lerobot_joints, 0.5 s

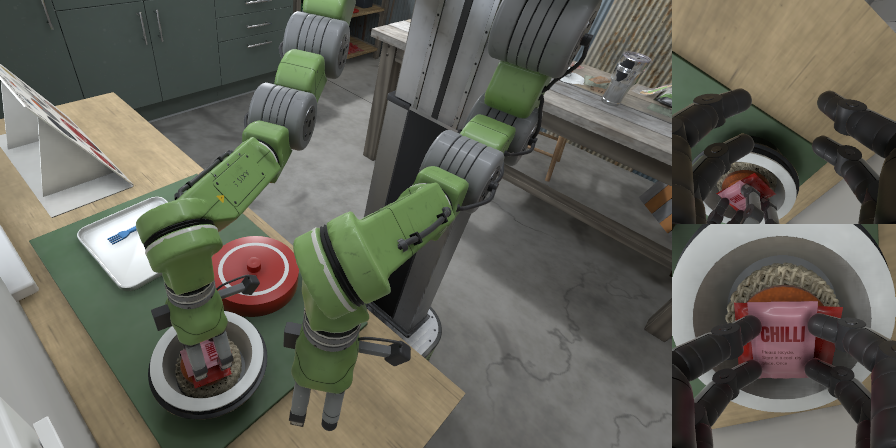R joints -28 45 9 42 140 119 91, 600 80 97, 0 0 -100, 23 97 0, 30, tips 18 -22 145, 18 24 146, -18 23 146, -18 -25 146. L joints 9 -5 82 30 129 137 -24, 537 264 169, 0 -1 -100, 81 59 -1, 44, tips 18 30 147, 18 -30 147, -18 -30 146, -18 30 146. Torso joints 694. Base. Camera 732 413 691, -57 -47 -68, -70 70 11
{"right_j1.pos": -28.1, "right_j2.pos": 45.3, "right_j3.pos": 9.2, "right_j4.pos": 42.3, "right_j5.pos": 139.8, "right_j6.pos": 118.9, "right_j7.pos": 91.3, "right_grip.pos": 24, "right_thumb_x.pos": 18.4, "right_thumb_y.pos": -22.3, "right_thumb_z.pos": 145.5, "right_index_x.pos": 18.4, "right_index_y.pos": 24.1, "right_index_z.pos": 145.6, "right_middle_x.pos": -18.4, "right_middle_y.pos": 23.1, "right_middle_z.pos": 145.9, "right_ring_x.pos": -18.4, "right_ring_y.pos": -25.1, "right_ring_z.pos": 146.0, "left_j1.pos": 8.5, "left_j2.pos": -4.9, "left_j3.pos": 82.3, "left_j4.pos": 29.6, "left_j5.pos": 128.9, "left_j6.pos": 136.8, "left_j7.pos": -23.7, "left_grip.pos": 35, "left_thumb_x.pos": 18.4, "left_thumb_y.pos": 30.1, "left_thumb_z.pos": 146.5, "left_index_x.pos": 18.4, "left_index_y.pos": -30.3, "left_index_z.pos": 146.7, "left_middle_x.pos": -18.4, "left_middle_y.pos": -30.4, "left_middle_z.pos": 146.3, "left_ring_x.pos": -18.4, "left_ring_y.pos": 30.0, "left_ring_z.pos": 146.3, "t1.pos": 694.3, "forward.pos": 0.0, "left.pos": 0.0, "turn_left.pos": 0.0}

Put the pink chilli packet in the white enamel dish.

{"right_j1.pos": -28.1, "right_j2.pos": 44.0, "right_j3.pos": 13.8, "right_j4.pos": 43.8, "right_j5.pos": 135.4, "right_j6.pos": 126.3, "right_j7.pos": 86.9, "right_grip.pos": 12, "right_thumb_x.pos": 18.4, "right_thumb_y.pos": -15.3, "right_thumb_z.pos": 143.5, "right_index_x.pos": 18.4, "right_index_y.pos": 13.1, "right_index_z.pos": 142.6, "right_middle_x.pos": -18.4, "right_middle_y.pos": 11.1, "right_middle_z.pos": 141.9, "right_ring_x.pos": -18.4, "right_ring_y.pos": -12.1, "right_ring_z.pos": 142.0, "left_j1.pos": 8.5, "left_j2.pos": -4.9, "left_j3.pos": 82.4, "left_j4.pos": 29.6, "left_j5.pos": 128.9, "left_j6.pos": 136.8, "left_j7.pos": -23.7, "left_grip.pos": 35, "left_thumb_x.pos": 18.4, "left_thumb_y.pos": 30.5, "left_thumb_z.pos": 146.5, "left_index_x.pos": 18.4, "left_index_y.pos": -30.6, "left_index_z.pos": 146.6, "left_middle_x.pos": -18.4, "left_middle_y.pos": -30.6, "left_middle_z.pos": 146.2, "left_ring_x.pos": -18.4, "left_ring_y.pos": 30.7, "left_ring_z.pos": 146.2, "t1.pos": 694.3, "forward.pos": 0.1, "left.pos": 0.0, "turn_left.pos": 0.0}
